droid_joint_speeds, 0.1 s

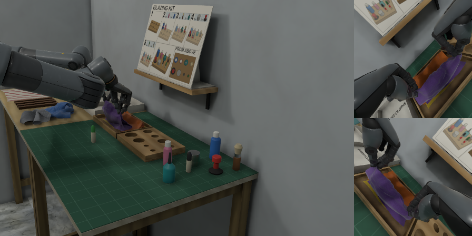R joints 67 16 -71 80 34 -71 69, 626 127 107, 0 0 -100, 98 21 0, 0, tips 15 41 124, 23 47 123, 6 50 124, -14 43 56. L joints 35 70 -42 105 55 -54 32, 630 293 121, 0 1 -100, -98 21 0, 0, tips 16 -43 124, 24 -57 124, 6 -55 126, -14 -43 56. Torso joints 651. Base. Camera 49 -1109 531, 55 77 -32, 82 -57 5

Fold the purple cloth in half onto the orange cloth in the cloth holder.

[0.01, 0.02, 0.02, 0.07, 0.00, -0.05, 0.01, 1.00, 0.000, 0.000, 0.000, 0.000, 0.000, 0.000, 0.000, 0.000, 0.000, 0.000, 0.000, 0.000, 0.01, 0.03, 0.02, 0.03, 0.03, -0.03, 0.00, 1.00, 0.000, 0.000, 0.000, 0.000, 0.000, 0.000, 0.000, 0.000, 0.000, 0.000, 0.000, 0.000, 0.000, 0.000, 0.000, 0.00]
